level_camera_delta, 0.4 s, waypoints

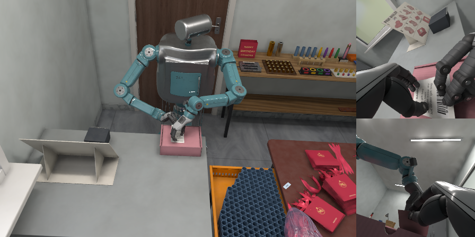R 57 1151 1303, 63 22 -75, -7 -94 -34, 0, tips 15 41 124, 20 50 125, 5 53 125. L 57 1163 1228, 0 100 1, 75 0 66, 37, tips 16 -20 124, 21 -72 125, 4 -72 125. Base. Camera 2041, 3 64 77, 100 -5 0

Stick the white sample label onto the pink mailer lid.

R500500500500501500500t502511496i500490497m499496498 L500512500500501500486t500489499i500508499m500505499 B500500500
